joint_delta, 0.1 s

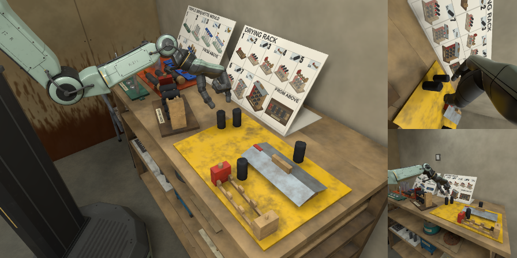R joints -38 15 89 -30 -63 -13, 635 285 122, 40 -45 -80, 75 66 0, 28, tips 19 24 149, 20 89 150, 8 52 89, -14 49 79. Torso joints 760. Base. Camera 807 -545 656, -25 75 -61, 96 25 -9

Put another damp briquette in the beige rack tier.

R502494471495533512501t500499501i500500500m500499500r500500500 B500500500
